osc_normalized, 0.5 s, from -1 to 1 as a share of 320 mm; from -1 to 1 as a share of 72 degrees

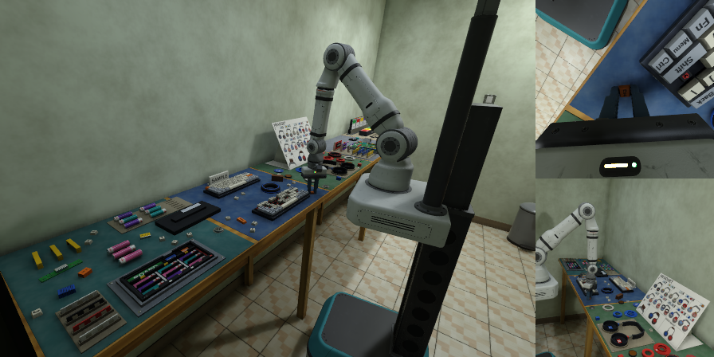R 385 -99 12, -1 0 -100, 80 60 0, 19. Base. Camera 35 1050 523, 43 -83 -36, -88 -47 3

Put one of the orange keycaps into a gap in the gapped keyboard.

[0.001, 0.010, 0.077, 0.000, 0.000, -0.007, 0.85, 0.000, 0.000, 0.000]
